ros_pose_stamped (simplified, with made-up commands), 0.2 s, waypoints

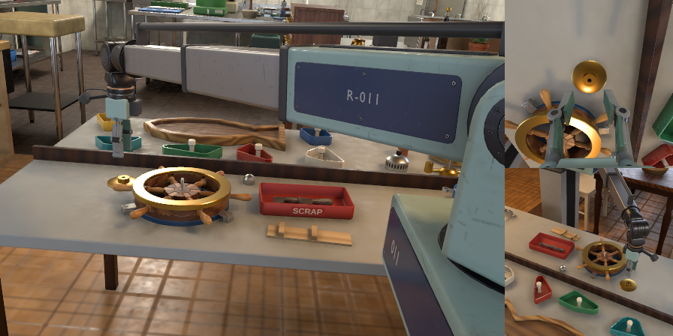R 674 -727 95, 0 0 -100, -3 -100 0, 46. Base. Camera 288 393 500, 5 -93 -36, -100 -7 7
pose: {position: {x: 0.6740, y: -0.7267, z: 0.0947}, orientation: {x: -1.000, y: 0.015, z: -0.002, w: 0.001}}
gripper: {position: 0.0459}
base: {forward: 0.0000, left: 0.0000, turn_left: 0.000}

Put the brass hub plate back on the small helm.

pose: {position: {x: 0.6735, y: -0.7272, z: 0.0876}, orientation: {x: -1.000, y: 0.016, z: -0.002, w: 0.001}}
base: {forward: -0.0001, left: 0.0000, turn_left: 0.000}
